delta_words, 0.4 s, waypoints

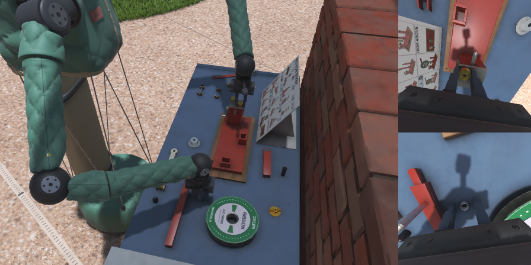R 6 1117 762, 0 100 0, 98 0 -21, 39. L 196 963 1185, 0 100 0, -97 0 24, 25. Base. Camera 1131, 0 70 72, 100 0 0

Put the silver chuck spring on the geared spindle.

R right 0 L right 0 cw 48 close 8 B500500500
